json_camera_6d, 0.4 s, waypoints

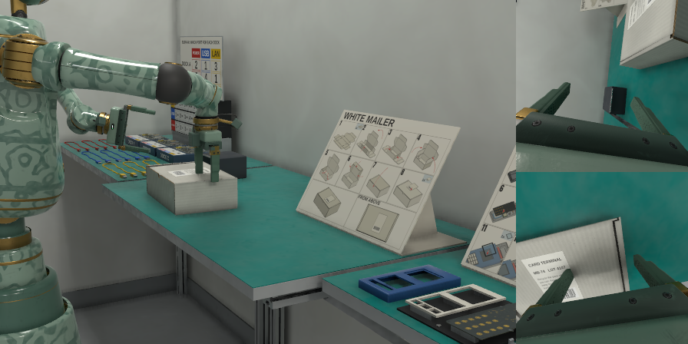R -138 3 1784, 0 98 20, 42 19 -89, 109. L -339 -125 2045, 98 18 3, -18 96 20, 110. Base. Camera 450, 0 -98 -20
{"right": {"position": [-0.138, 0.003, 1.784], "rotation": [0.908, -0.084, 0.411, 0.419, 0.185, -0.889], "gripper": 0.109}, "left": {"position": [-0.339, -0.125, 2.045], "rotation": [-0.009, 0.203, -0.979, -0.178, 0.963, 0.202], "gripper": 0.110}, "base": [0.000, 0.000, 0.000]}

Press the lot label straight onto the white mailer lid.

{"right": {"position": [-0.107, 0.002, 1.796], "rotation": [0.911, -0.084, 0.404, 0.413, 0.179, -0.893], "gripper": 0.110}, "left": {"position": [-0.338, -0.125, 2.046], "rotation": [-0.009, 0.204, -0.979, -0.178, 0.963, 0.202], "gripper": 0.110}, "base": [0.000, 0.000, 0.000]}
